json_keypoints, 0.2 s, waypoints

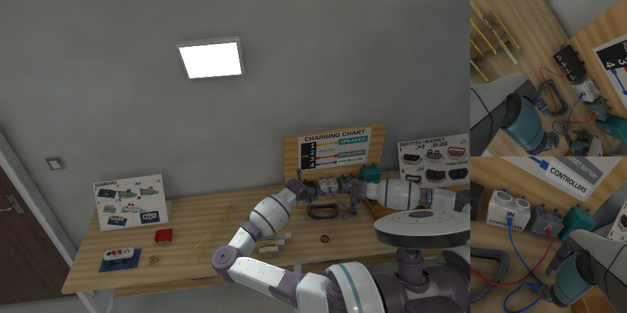R 814 -153 867, 0 0 -100, 86 -51 0, 9, tips 22 37 154, 23 79 155, 8 54 93. L 750 77 1045, 20 -89 -41, -45 -45 77, 20, tips 21 -30 154, 23 -86 155, 9 -54 93. Base. Camera -429 481 2186, 82 0 -57, -9 -99 -12
{"right": {"points": [813.4, -153.1, 986.9, 801.4, -145.4, 866.8, 826.4, -160.4, 866.9], "thumb": [21.8, 37.0, 153.5], "index": [23.2, 78.8, 155.3], "middle": [8.0, 54.2, 92.9]}, "left": {"points": [726.5, 183.9, 1093.3, 741.0, 67.9, 1059.8, 758.9, 85.7, 1029.2], "thumb": [21.0, -30.0, 153.5], "index": [22.6, -86.1, 155.1], "middle": [8.6, -54.0, 92.7]}, "base": [0.0, 0.0, 0.000]}

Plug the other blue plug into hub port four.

{"right": {"points": [813.4, -145.0, 968.9, 801.2, -136.4, 848.9, 826.9, -151.9, 849.0], "thumb": [21.7, 36.7, 153.7], "index": [22.9, 79.6, 155.4], "middle": [8.9, 54.3, 92.5]}, "left": {"points": [727.0, 184.4, 1092.7, 741.4, 68.2, 1059.5, 759.8, 86.1, 1028.9], "thumb": [21.2, -29.7, 153.5], "index": [22.5, -86.4, 155.1]}, "base": [0.0, -0.3, 0.000]}
